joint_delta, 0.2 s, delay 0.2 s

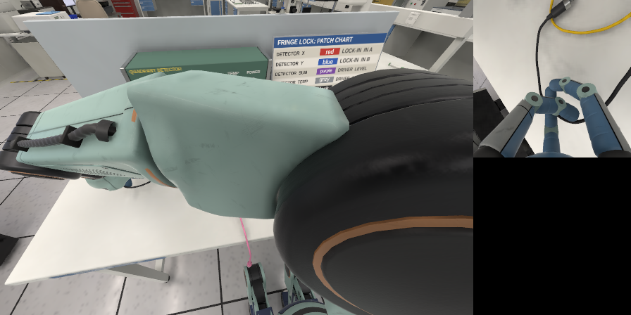R joints -61 15 88 -39 53 -122, 394 460 906, 46 16 -87, -82 -29 -49, 11, tips 0 29 108, 6 1 143, -6 1 143. Torso joints 36. Base. Head -9 49. Camera 96 198 1276, 65 -10 -75, -15 -99 0

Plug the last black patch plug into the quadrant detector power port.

R500499503502500498489t500500501i493499497m506499497 E499500
